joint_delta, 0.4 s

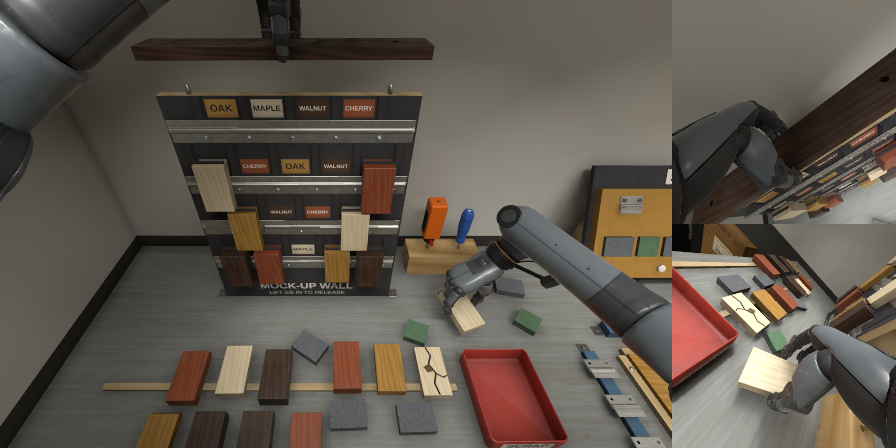R joints 39 51 -37 72 100 -82 -88, 576 -284 67, 3 1 -100, -18 98 1, 32, tips 15 12 124, 26 77 125, 6 44 69, -13 40 61. L joints 100 43 -52 78 70 -98 51, 662 73 578, 0 0 -100, -100 0 0, 52, tips 17 -11 123, 27 -80 125, 6 -80 125, -16 -80 121. Torso joints 713. Base. Head 0 40. Camera 137 0 677, 76 0 -64, 0 -100 0

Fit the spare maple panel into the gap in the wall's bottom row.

R314610559890392748651485t503521497i499480496m500500496r500501497 L501501501501500499500485t502473495i501515498m499509499r497503500 B500500500
